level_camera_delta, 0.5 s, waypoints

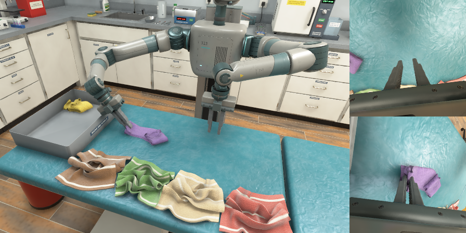R -218 697 934, 55 83 -7, 82 -56 -11, 8. L 186 592 781, 0 100 1, 95 0 -32, 30. Base. Camera 724, 1 56 83, 100 -3 0

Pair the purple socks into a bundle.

R535439492506513528499 L501500500 B500500500
